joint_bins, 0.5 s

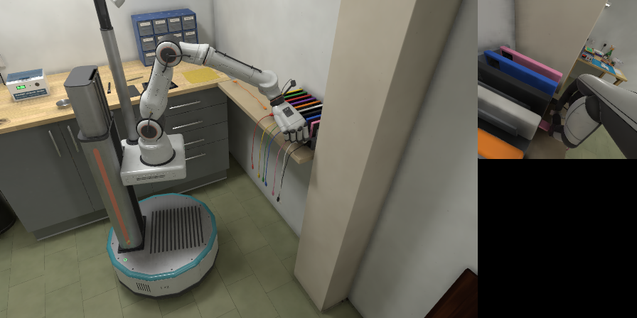R joints 8 15 101 -57 49 84, 699 -178 926, 26 6 -96, 31 -95 2, 1, tips 24 50 155, 26 81 158, 9 64 89, -15 61 80, -31 59 72. Torso joints 392. Base. Camera 241 -1273 1728, 13 78 -61, 98 -18 -1

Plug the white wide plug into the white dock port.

127 131 123 128 131 127 1 128 128 128 128 128 128 128 128 128 128 128 128 128 128 128 128 128 128 128
